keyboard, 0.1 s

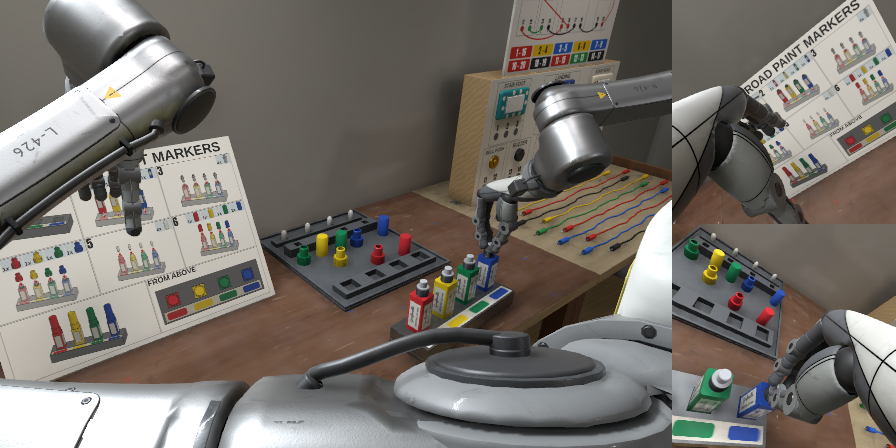R 282 406 771, 2 100 5, -39 -4 92, 3, tips 17 40 134, 25 58 135, 6 62 136, -11 46 61. L -250 256 557, 0 100 0, 61 0 -79, 104, tips 9 10 133, 25 -112 135, 7 -113 135, -11 -113 131. Base. Camera 530, 1 44 90, 100 -3 0

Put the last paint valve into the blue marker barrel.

R> z14 thumb 0 -3 0 index 0 3 0 middle 0 2 0 ring 0 0 2
